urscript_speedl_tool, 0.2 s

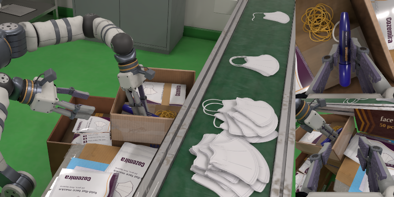R -164 585 900, 84 43 34, 26 25 -93, 55. L -2 703 1048, 29 94 -17, -51 0 -86, 22. Camera 804, 1 53 85, 100 -2 0

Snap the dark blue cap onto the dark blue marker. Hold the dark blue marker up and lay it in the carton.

speedl(in_tool([0.000, 0.000, 0.000, 0.00, 0.00, 0.00]), a=5) # right
rq_move(139) # right
speedl(in_tool([-0.009, 0.003, 0.024, 0.00, 0.00, 0.00]), a=5) # left
rq_move(253) # left
